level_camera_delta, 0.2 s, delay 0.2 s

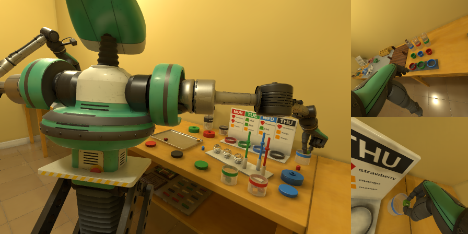R 639 340 781, 0 100 0, 94 0 35, 7, tips 15 31 124, 16 60 126, 6 45 63, -10 42 56, -22 41 51. L -542 68 981, 0 100 0, -15 0 -99, 96, tips 15 12 123, 21 -106 124, 4 -106 125, -13 -107 122, -28 -104 102. Base. Camera 408, 1 25 97, 100 -5 0

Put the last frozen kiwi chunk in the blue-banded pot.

R482485504499503499509t500491500i499510500m500499504r500500503l501499500 L499500500 B500500500
